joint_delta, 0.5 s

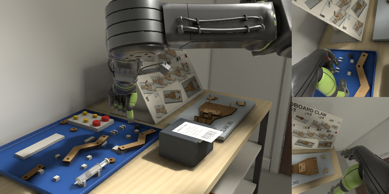R joints 113 8 -79 100 -102 101 -90, 422 62 361, 0 0 -100, 100 0 0, 96, tips 15 -12 123, 21 106 124, 4 106 125, -13 107 122, -28 104 102. L joints 55 96 -78 109 77 -33 14, 393 465 69, -4 1 -100, -99 12 4, 23, tips 17 -20 106, 17 -74 107, 6 -44 74, -10 -40 66, -21 -39 59. Torso joints 417. Base. Camera -465 675 450, 90 -28 -33, -29 -96 0

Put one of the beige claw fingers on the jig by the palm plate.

R500500500500500500499500 L540555411382580578477501t500500500m500500499l499500499 B500500500
